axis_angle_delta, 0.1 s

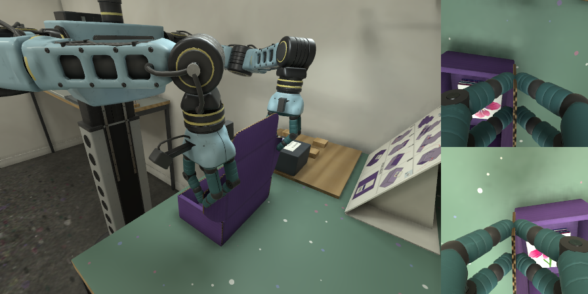R 600 -157 163, 3 10 -99, -99 14 -1, 0, tips 19 -7 130, 19 6 131, -19 7 131, -19 -7 131. L 599 114 164, 3 -10 -99, 99 15 1, 0, tips 19 7 130, 19 -7 131, -19 -7 130, -19 7 131. Base. Camera 804 -395 416, -55 70 -45, 78 63 3

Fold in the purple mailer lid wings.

right position: -2.1 0.4 -0.1; rotation: 0.05 -0.18 -0.98 22.1; thumb: 0.0 1.3 -0.6; index: 0.0 -2.2 -1.2; middle: 0.0 -2.2 -1.2; ring: 0.0 2.2 -1.3
left position: -2.1 -0.4 -0.1; rotation: -0.07 -0.18 0.98 22.3; thumb: 0.0 -1.4 -0.8; index: 0.0 2.2 -1.3; middle: 0.0 2.1 -1.2; ring: 0.0 -2.0 -1.2
base: 0.0 0.0 0.0
